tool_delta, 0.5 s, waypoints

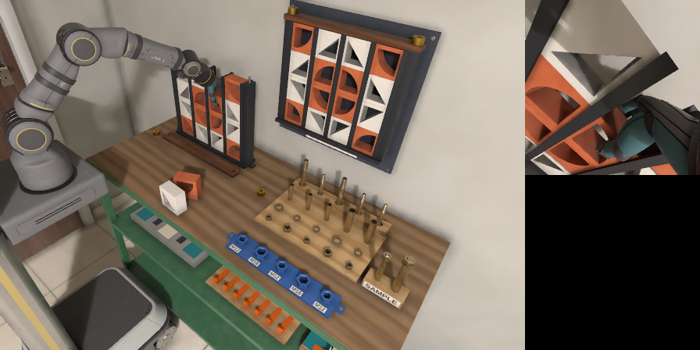R -131 587 1150, 11 99 6, 64 -12 76, 30, tips 12 19 104, 18 58 105, 4 65 105. Base. Camera 1599, 3 63 78, 100 -4 0

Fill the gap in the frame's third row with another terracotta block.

R497479448500500500535t500482500i500519500m500513500 B500500500
